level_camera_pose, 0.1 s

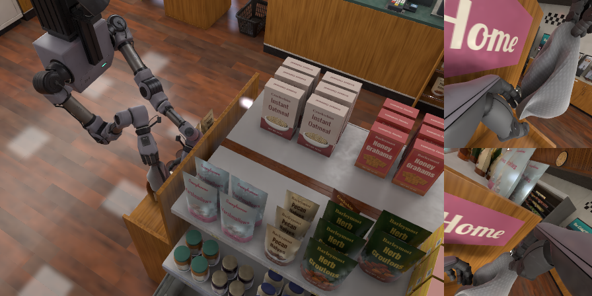R -297 1378 992, 7 98 -18, 34 -19 -92, 0, tips 18 36 125, 21 52 126, 5 50 127, -11 47 122, -28 48 109. L -256 1554 1041, -75 60 -28, -34 0 94, 38, tips 15 -21 124, 23 -73 125, 5 -73 125, -13 -74 122, -34 -75 110. Base. Camera 2736, 0 79 61, 100 0 0
R426844498507598482534481408000t500500500i500500500m500500500r500500500l500500500 L436889510425560472466500594038t500500500i500500500m500500500r500500500l500500500 B500500500

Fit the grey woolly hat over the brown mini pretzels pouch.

Rt503539479i498474487m500485492 L435889510425560472466500594030t500495500i500504500m500502500r501505500l500504500
